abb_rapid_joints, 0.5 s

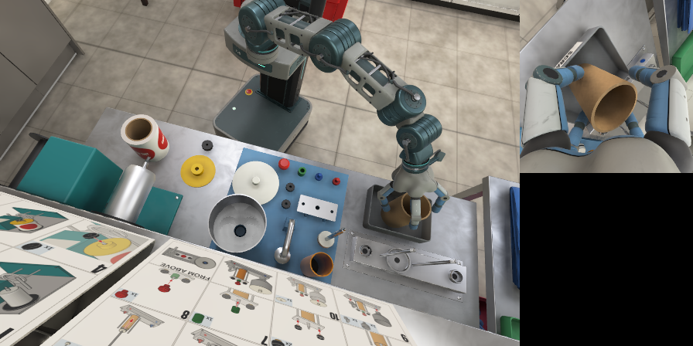R joints -39 -39 66 40 7 41 48, 367 760 105, 21 51 -84, 87 29 39, 104, tips 0 -62 158, 62 0 158, 0 61 157, -62 0 157. Torso joints 541. Base. Camera 783 501 850, -31 -20 -93, -58 82 2
MoveAbsJ [-38.8,-38.9,65.5,40.4,7.2,41.1,48.0], vmax, fine, tool0;
g_MoveTo 104.4;
Set_thumb [0.0,-62.0,157.6];
Set_index [61.9,0.0,157.6];
Set_middle [0.0,61.4,157.0];
Set_ring [-61.8,0.0,157.4];
Set_torso [540.8];
Set_base [0.0,0.0,0.0];

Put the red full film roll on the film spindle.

MoveAbsJ [-30.6,-48.8,52.3,45.3,12.0,47.9,47.2], vmax, fine, tool0;
g_MoveTo 104.5;
Set_thumb [0.0,-62.3,157.1];
Set_index [62.7,0.0,157.7];
Set_middle [0.0,61.5,156.9];
Set_ring [-62.5,0.0,157.4];
Set_torso [542.5];
Set_base [-0.2,0.0,0.0];
